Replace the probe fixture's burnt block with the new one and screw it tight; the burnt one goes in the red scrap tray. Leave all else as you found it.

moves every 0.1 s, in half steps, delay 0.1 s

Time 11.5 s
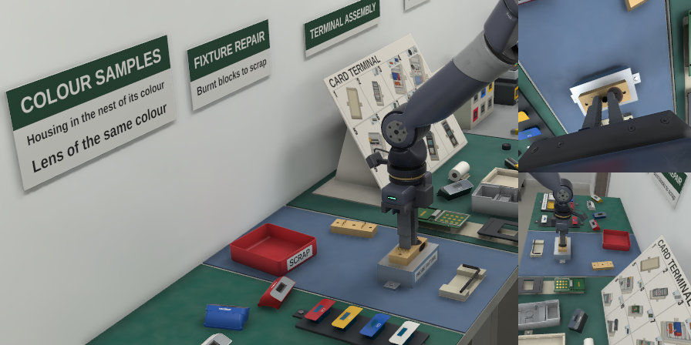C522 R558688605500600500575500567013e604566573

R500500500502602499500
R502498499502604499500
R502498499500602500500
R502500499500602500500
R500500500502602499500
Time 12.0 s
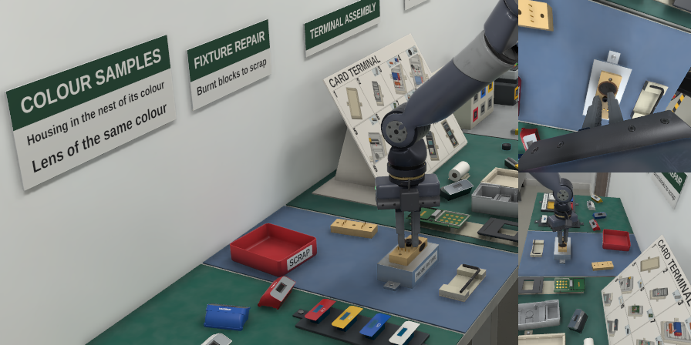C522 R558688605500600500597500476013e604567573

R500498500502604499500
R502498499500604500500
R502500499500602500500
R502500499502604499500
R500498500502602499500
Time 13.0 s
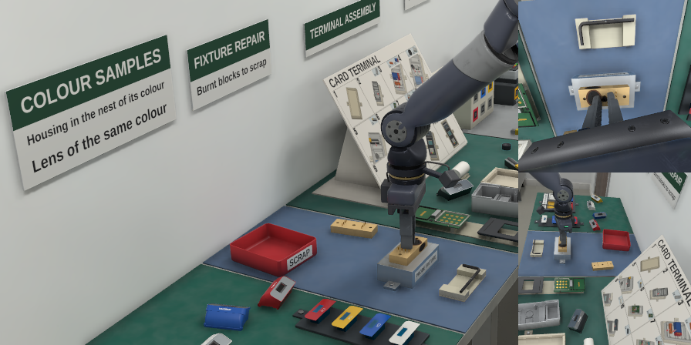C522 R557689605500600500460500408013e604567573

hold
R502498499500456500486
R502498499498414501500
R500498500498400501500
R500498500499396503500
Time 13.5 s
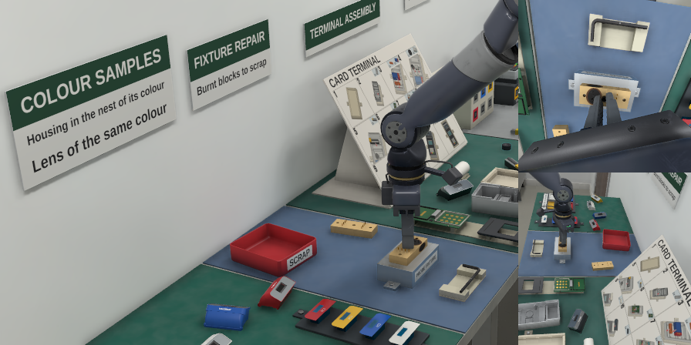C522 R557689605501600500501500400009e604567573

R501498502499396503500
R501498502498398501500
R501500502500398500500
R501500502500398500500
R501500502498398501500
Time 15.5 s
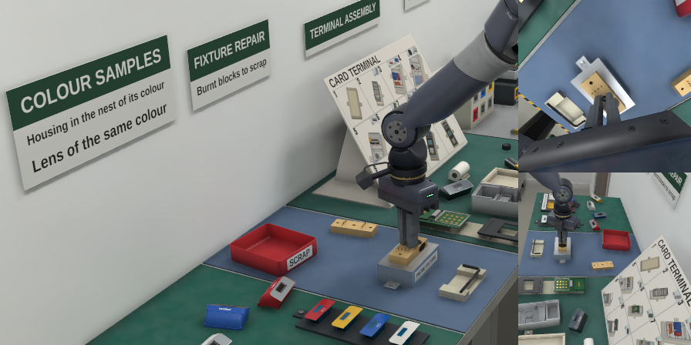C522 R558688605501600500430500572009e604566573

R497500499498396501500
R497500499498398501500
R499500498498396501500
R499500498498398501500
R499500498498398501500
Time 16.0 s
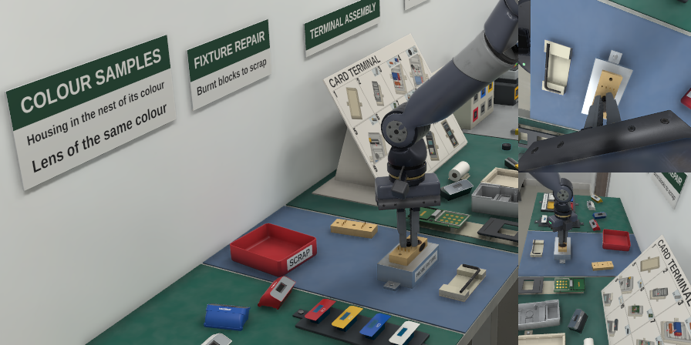C522 R558688605501600501402501482009e604566573

R500500500498404501500
R500500500498442501500
R500500500498480501500
hold
hold
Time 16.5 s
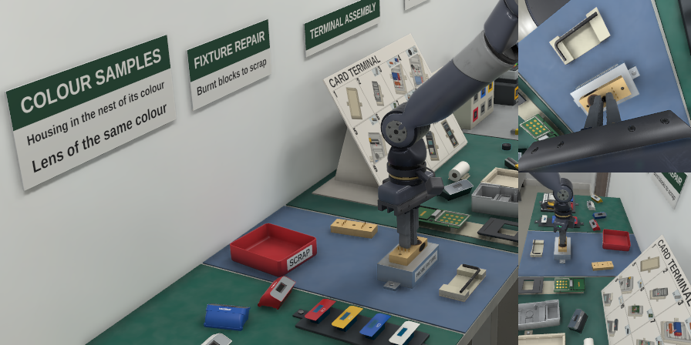C522 R558688605501600500427501432009e604566573

R500500500501544502510
R500500500501588502505
R500500500500602500500
R502500499500604500500
R502500499500602500500
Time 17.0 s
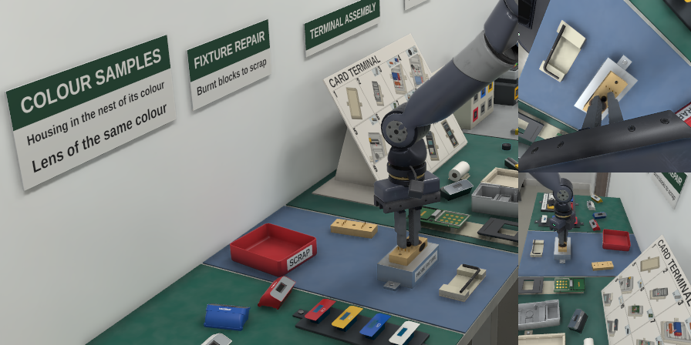C522 R557688606500600500401500488014e604566573

R502500499500600500500
R502500499500602500500
R502498499502604499500
R502498499502602499500
R502500499500604500500
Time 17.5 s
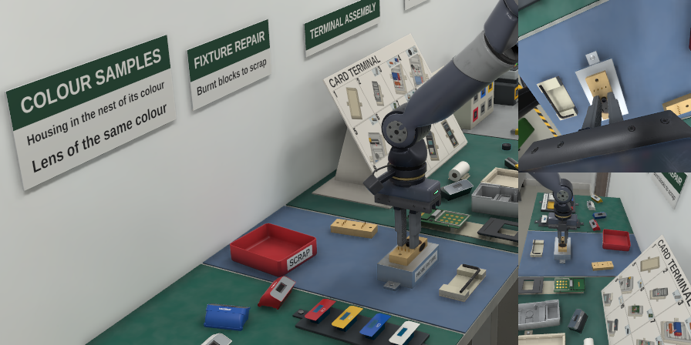C522 R557688605500600500433500574014e604566573

R500500500500604500500
R500498500500602500500
R502498499500602500500
R502500499500602500500
R502500499500604500500
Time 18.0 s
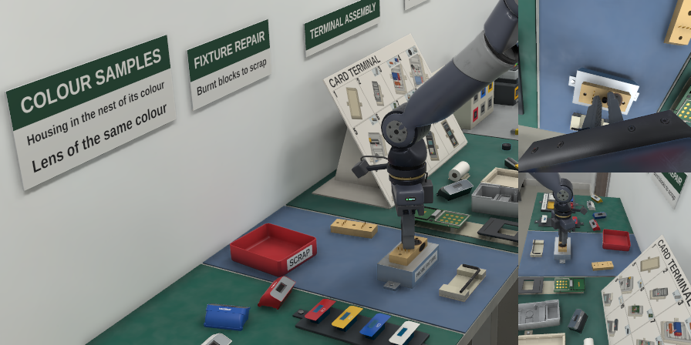C522 R558689605500600500525500597014e604566573

R500498500502602499500
R500498500502604499500
R502500499500602500500
R502500499500602500500
R502498499500604500500
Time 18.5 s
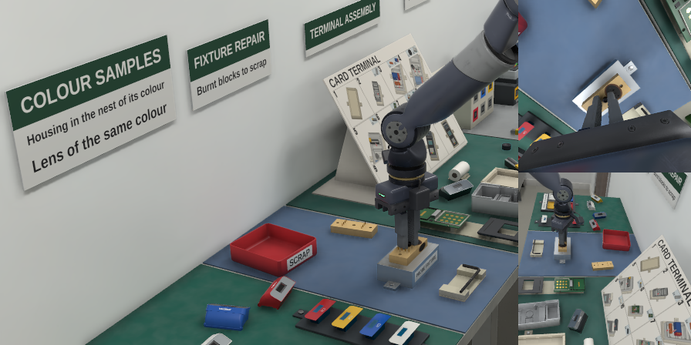C522 R558689605500600500594500534014e604566573

R500498500500604500500
R503500501500604500500
R502500499502604499500
R500498500502602499500
R500498500500602500500
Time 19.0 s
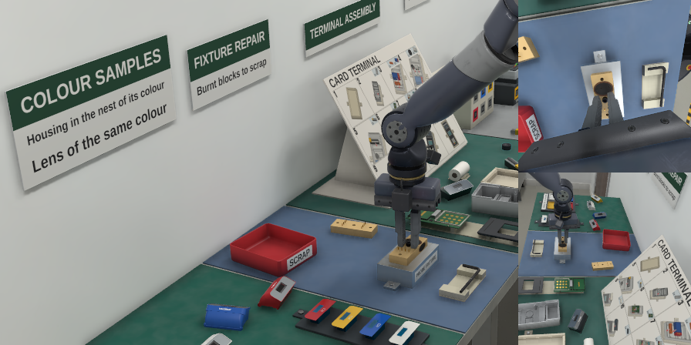C522 R558689605500600500580500440014e604566573

R502500499500600500500
R502500499502602499500
R502498499502604499500
R500498500500602500500
R500500500500596500500
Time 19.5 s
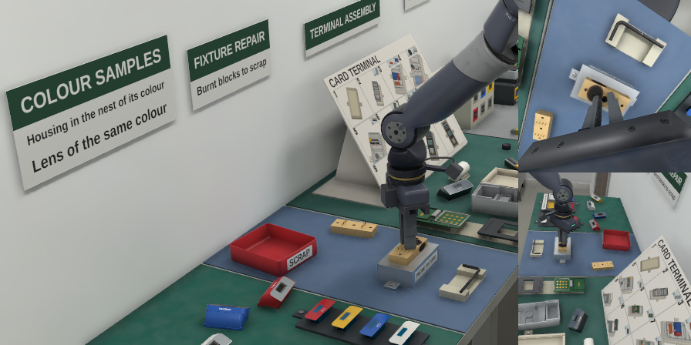C522 R558688605500600500497500400014e604566573

R502500499500562500500
hold
hold
hold
R501498502500456500486
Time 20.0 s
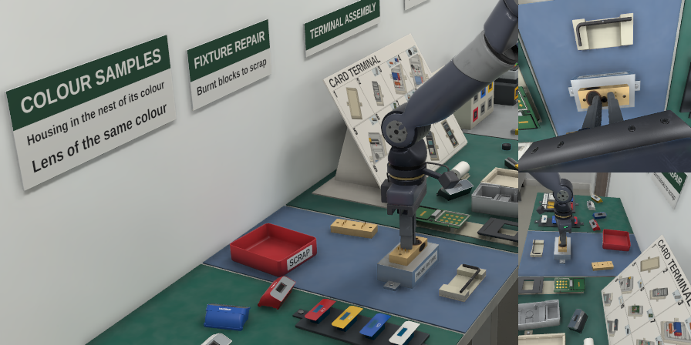C522 R558689605500600500461500408014e604567573

R501498502500414500500
R502500499501400502500
R502500499501398502500
R503500501500396500500
R501500502500398500500
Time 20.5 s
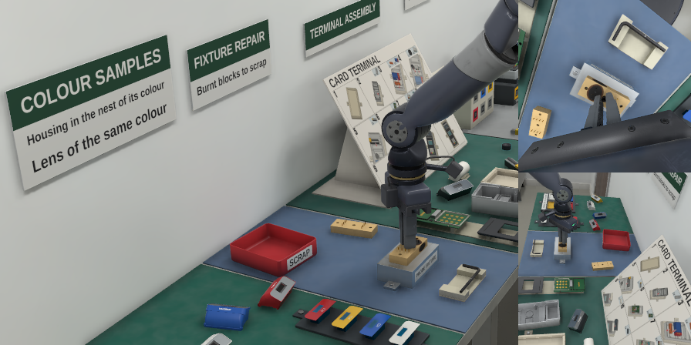C522 R557688605500600500539500408008e604566573

R501500502500398500500
R501500502498396501500
R501500502498398501500
R501500502500398500500
R501500502500398500500
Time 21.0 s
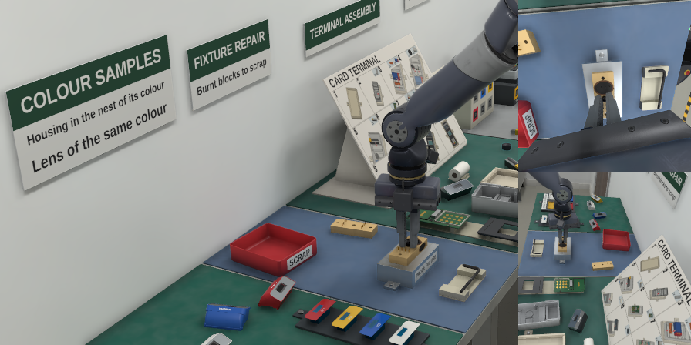C522 R558688605500600500598500481008e604566573

R499500503500396500500
R499500503500396500500
R499500503498398501500
R499500503498398501500
R499500503499398503500
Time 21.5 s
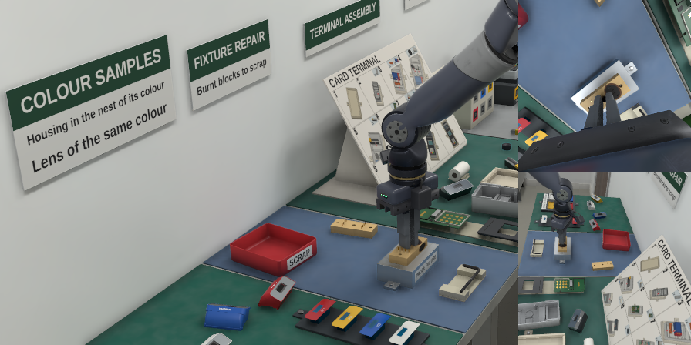C522 R558688605501600500577500564008e604566573

R499500503499396503500
R498500501499398503500
R498500501499396503500
R498500501499398503500
R498500501499396503500
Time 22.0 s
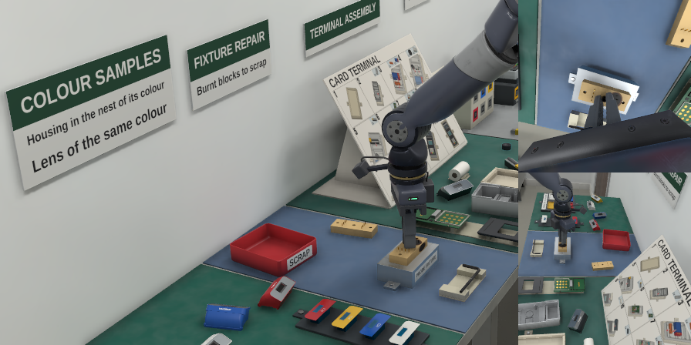C522 R558688605500600500481500598008e604566573

R498500501498398501500
R498500501498398501500
R497500499499398503500
R497502499499396503500
R497502499498398501500
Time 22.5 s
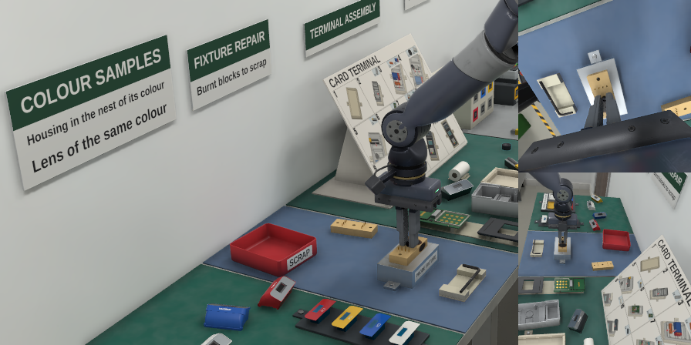C522 R558688606500600500408500539008e604566573

R499502498498398501500
R499502498499396503500
R499502498499396503500
R499502498498404501500
R499502498498442501500
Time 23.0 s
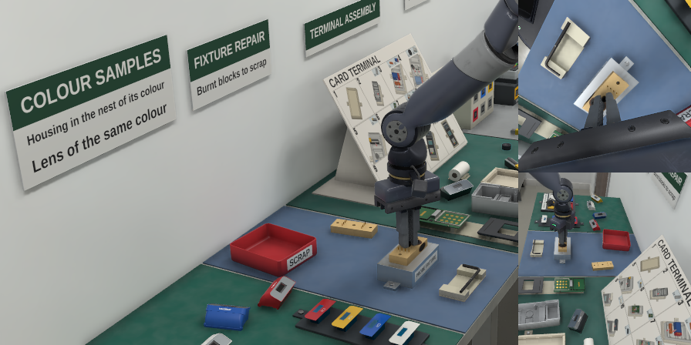C522 R558688606500600501416501446008e604566573

hold
hold
R502502499498500501500
hold
hold
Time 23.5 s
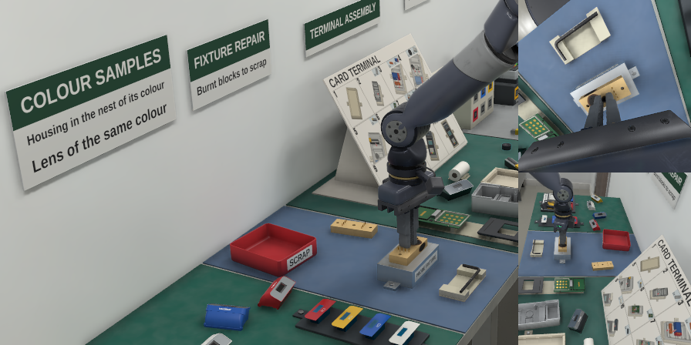C522 R558688605500600500427500432008e604566573

R502502499500544500510
R502502499500588500505
R499502498500606500500
R499502498500606500500
R499502498500606500500
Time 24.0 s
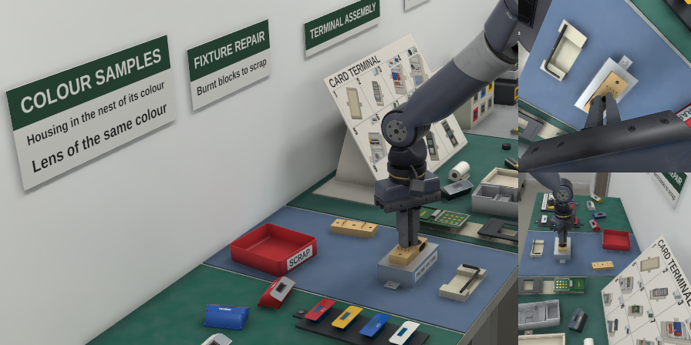C522 R558688606500600500401500487008e604566573

R499500498502604499500
R500500500502604499500
R502500499500602500500
R502500499500604500500
R502498499500604500500
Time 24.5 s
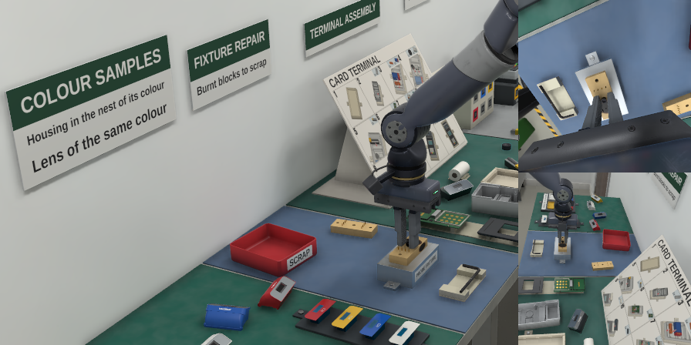C522 R557689605500600500434500575013e604567573

R500498500502602499500
R500500500502602499500
R502500499500602500500
R502498499500602500500
R502498499500604500500
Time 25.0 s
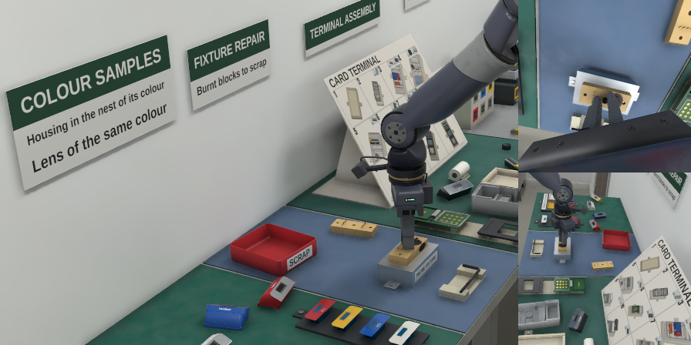C522 R558689605500600500524500597013e604566573

R500500500500604500500
R503500501500604500500
R503498501502602499500
R502498499502602499500
R499500498500602500500
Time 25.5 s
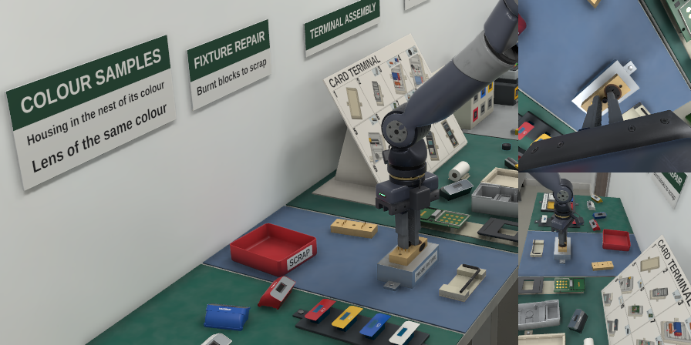C522 R558688605500600500594500534013e604566573

R500500500500604500500
R503498501500604500500
R502498499502602499500
R502500499502602499500
R500500500500602500500
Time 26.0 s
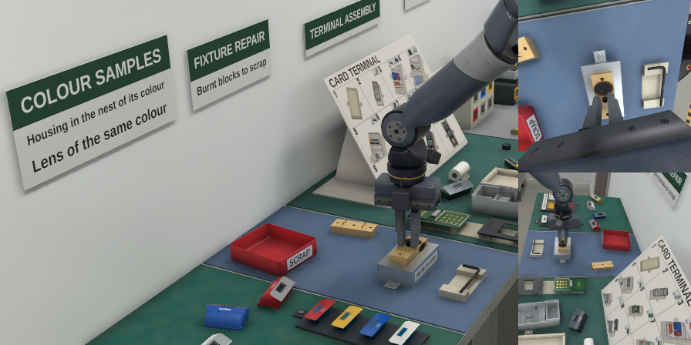C522 R557688605500600500581500441013e604566573

R500500500500604500500
R502498499502602499500
R502498499502602499500
R500498500500602500500
R500500500500596500500
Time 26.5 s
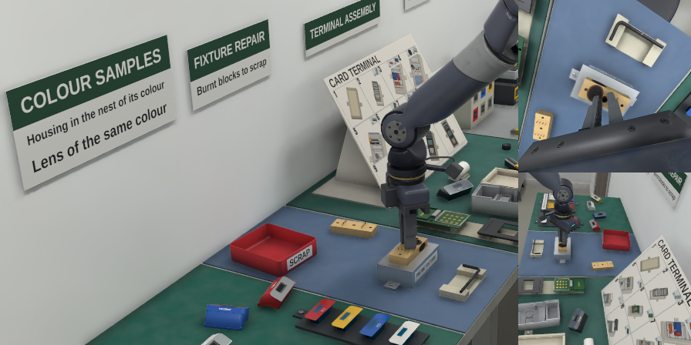C522 R557688605500600500496500400013e604567573

R502500499502562499500
hold
hold
hold
R501498502498456501486
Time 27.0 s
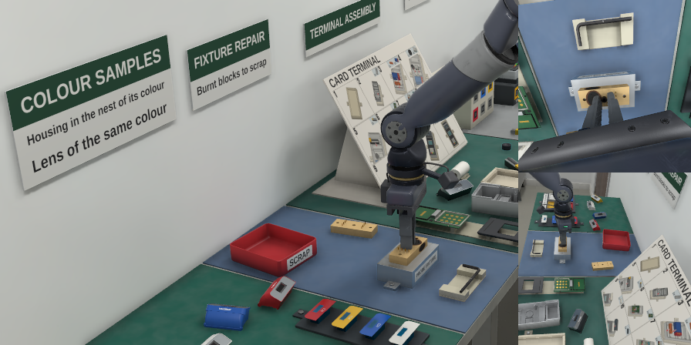C522 R557689605500600500461500408013e604566573

R501498502498414501500
R502500499501398502500
R502500499501396502500
R503500501498398501500
R503500501498396501500
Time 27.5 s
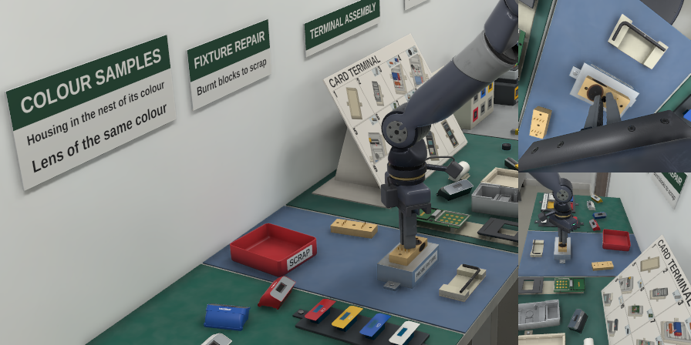C522 R557688605500600500539500408009e604566573

R501500502500396500500
R501500502500398500500
R501500502500398500500
R501500502500398500500
R501500502498400501500
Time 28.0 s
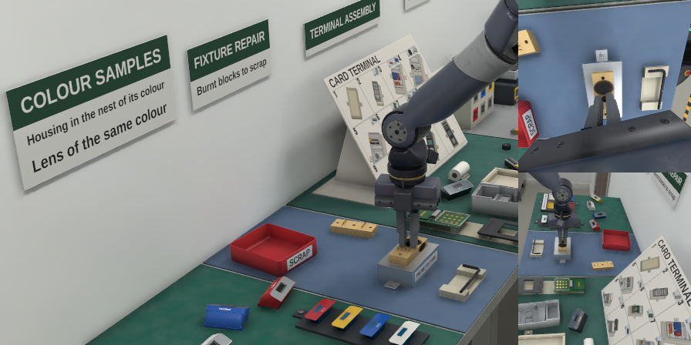C522 R558688605500600500598500482009e604566573

R499500503498398501500
R499500503500396500500
R499500503501398502500
R499500503499398503500
R499500503500398500500
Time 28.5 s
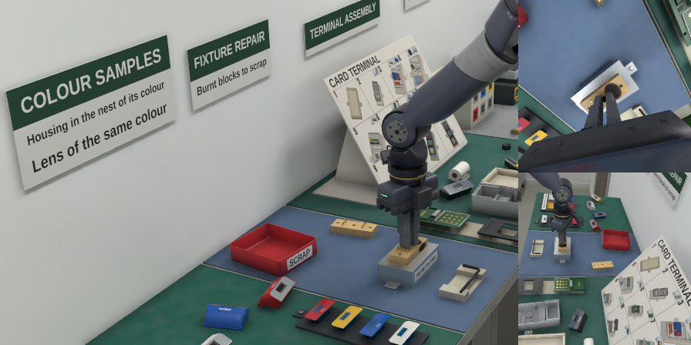C522 R558688605500600500577500564009e604566573

R499500503500396500500
R496500501499398503500
R496500501499396503500
R496500501498398501500
R498500501498398501500
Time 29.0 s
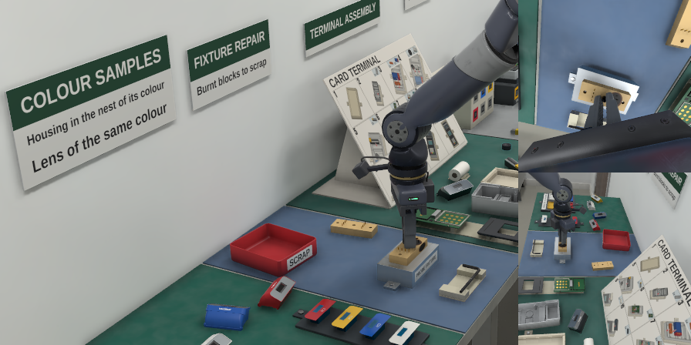C522 R558688605501600500481500598009e604566573

R498500501499396503500
R497500499499396503500
R497500499498396501500
R497500499498396501500
R497500499498396501500
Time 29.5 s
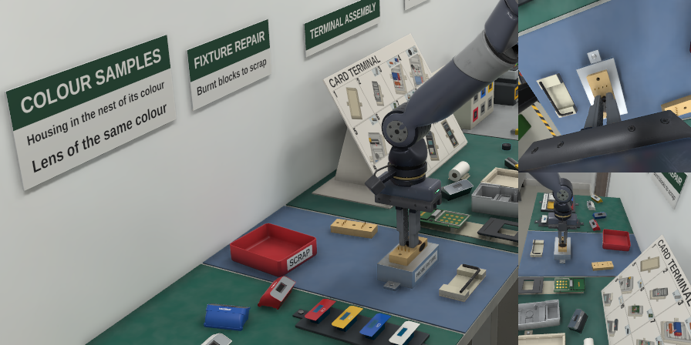C522 R558688606501600500408500539009e604566573

R499500498498398501500
R499500498498396501500
R499502498498398501500
R499502498498406501500
R499502498498442501500
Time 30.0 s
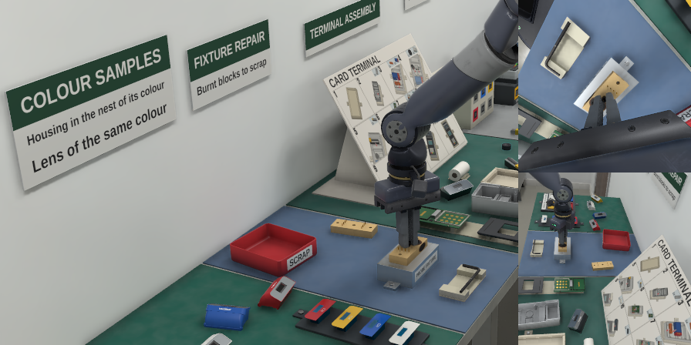C522 R558688606500600501416501446009e604566573

R501502497498480501500
hold
R502502499498500501500
hold
hold
R501502497500544500510
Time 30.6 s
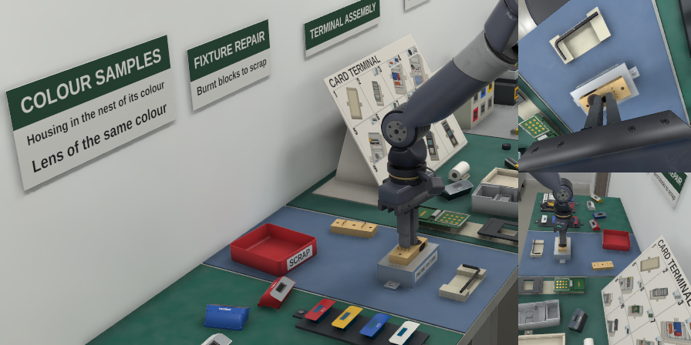C522 R557688606500600500427500432009e604566573

R501502497500588500505
R500500500500604500500
R501498502500606500500
R502498499500602500500
R502498499500604500500
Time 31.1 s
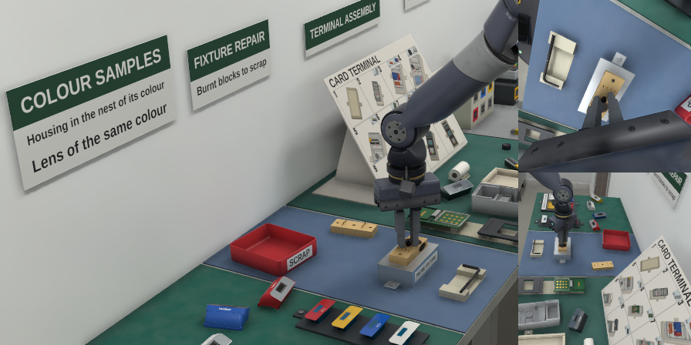C522 R557688605500600500400500506014e604566573

R502498499500604500500
R500498500502602499500
R500498500502602499500
R502498499500602500500
R502500499500602500500
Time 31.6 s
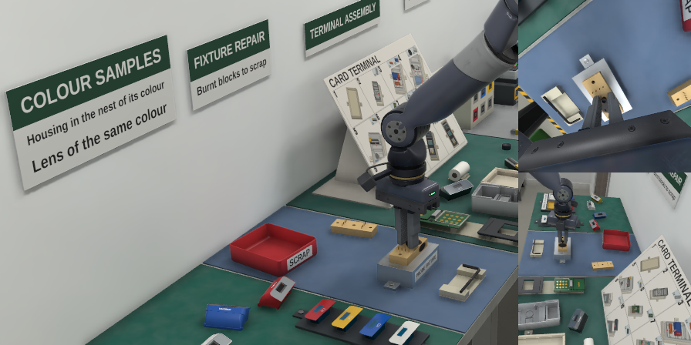C522 R557688605500600500450500587014e604566573

R502500499500602500500
R500500500502604499500
R500498500502604499500
R502498499500602500500
R502498499500602500500
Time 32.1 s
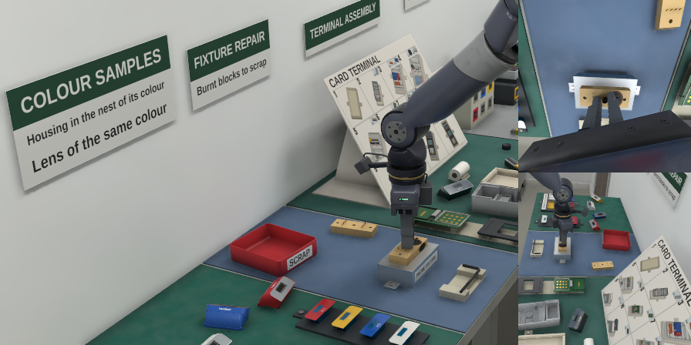C522 R557688605500600500543500590014e604566573

R502500499500602500500
R500500500500602500500
R503500501500604500500
R503498501502604499500
R500498500502602499500
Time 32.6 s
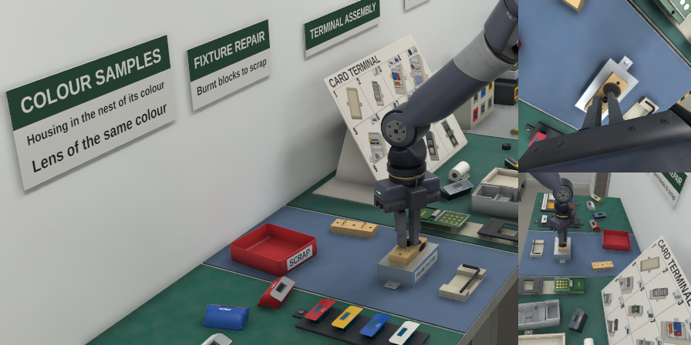C522 R558688605500600500599500515014e604566573

R499500498500604500500
R502500499500604500500
R503498501502604499500
R502498499502602499500
R500500500500602500500
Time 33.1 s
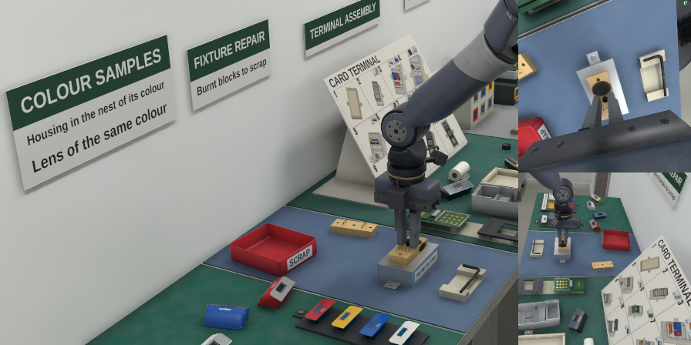C522 R558688605500600500567500426014e604566573

R500500500500602500500
R502498499502602499500
R502498499502602499500
R502500499500598500500
R500500500500560500500
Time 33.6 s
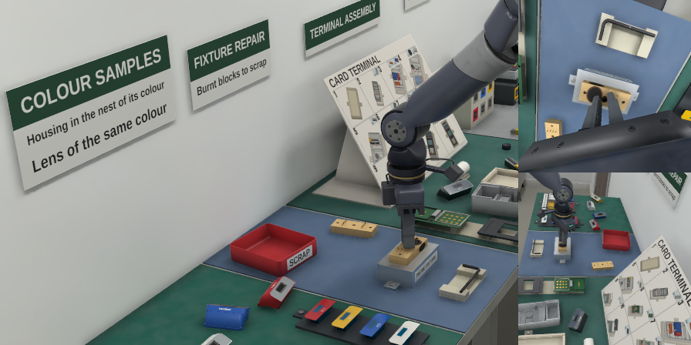C522 R558688605500600500477500403014e604566573

hold
hold
R502498499500500500500
hold
R502500499501492502486
R502500499501456502500
